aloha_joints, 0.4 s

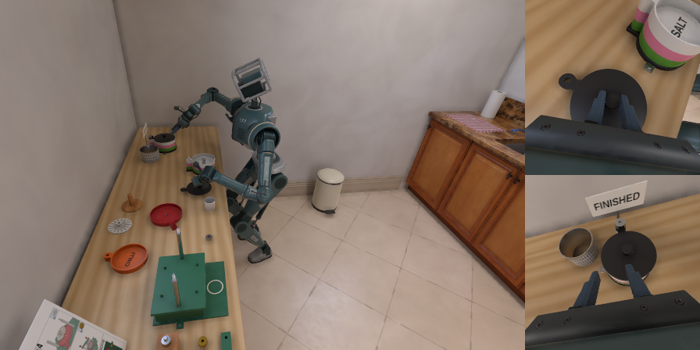R joints 103 76 -104 132 -131 73 76, 471 -322 949, 68 -16 -71, -22 -98 0, 46. L joints 18 44 -16 115 -99 83 -44, 415 176 836, 13 -65 -75, -98 -20 0, 25. Torso joints 320. Base. Camera 649 1483 1769, -36 -76 -55, -92 39 7
[0.310, 0.766, -0.273, 2.001, -1.721, 1.456, -0.763, 0.22, 1.799, 1.327, -1.811, 2.301, -2.291, 1.272, 1.324, 0.42, 0.320, 0.000, 0.000, 0.000]

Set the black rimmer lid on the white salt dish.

[0.488, 0.739, -0.320, 2.108, -1.670, 1.563, -0.564, 0.00, 1.799, 1.327, -1.811, 2.301, -2.291, 1.272, 1.324, 0.42, 0.320, 0.000, 0.000, 0.000]
